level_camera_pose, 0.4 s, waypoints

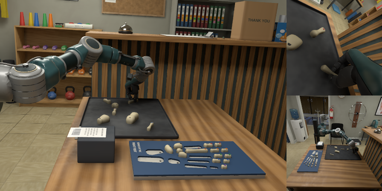R -31 391 1389, 15 98 15, -74 1 67, 0, tips 15 36 125, 16 58 126, 6 44 70, -10 40 62, -21 39 56. Base. Camera 413, 1 26 97, 100 -6 0
R492598597515598515426501567000t500500500i500500500m500500500r500500500l500500500 B500500500

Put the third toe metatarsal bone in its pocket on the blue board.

R492586597514598515425501566000t501507498i501494498m500500496r500501497l501501499
